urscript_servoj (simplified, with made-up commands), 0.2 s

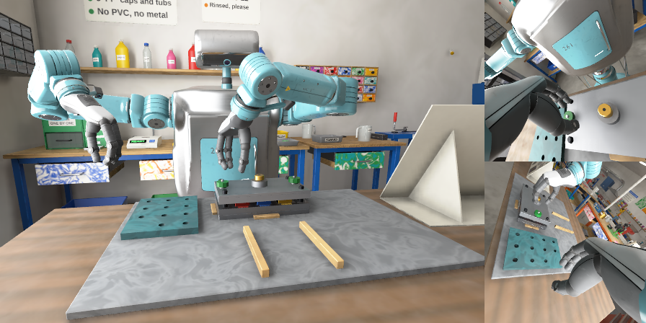R joints 141 85 -112 119 111 -68 -14, 429 -315 1035, 0 0 -100, 65 76 0, 34, tips 15 22 124, 23 71 125, 6 71 125. L joints 108 8 -86 75 132 -91 -81, 424 -26 1004, 0 0 -100, 87 49 0, 38, tips 16 -20 124, 23 -73 126, 7 -73 125. Torso joints 231. Base. Camera 1033 -118 1136, -96 18 -19, 18 98 0
right: servoj([2.4641, 1.4761, -1.9483, 2.0856, 1.9423, -1.1884, -0.2530])
right: rq_move(165)
right: set_thumb([0.015, 0.022, 0.124])
right: set_index([0.023, 0.071, 0.125])
right: set_middle([0.006, 0.071, 0.125])
left: servoj([1.8826, 0.1466, -1.5022, 1.3157, 2.2982, -1.5901, -1.4141])
left: rq_move(154)
left: set_thumb([0.016, -0.020, 0.124])
left: set_index([0.023, -0.073, 0.126])
left: set_middle([0.007, -0.073, 0.125])
set_torso([0.231])
set_base([0.000, 0.000, 0.0000])

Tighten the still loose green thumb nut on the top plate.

right: servoj([2.4639, 1.4760, -1.9484, 2.0858, 1.9415, -1.1885, -0.2528])
right: set_index([0.024, 0.072, 0.126])
left: servoj([1.8884, 0.3386, -1.5118, 1.5306, 2.2737, -1.3979, -1.1586])
left: rq_move(156)
left: set_index([0.024, -0.072, 0.126])
left: set_middle([0.007, -0.074, 0.125])
set_base([0.000, 0.000, -0.0002])
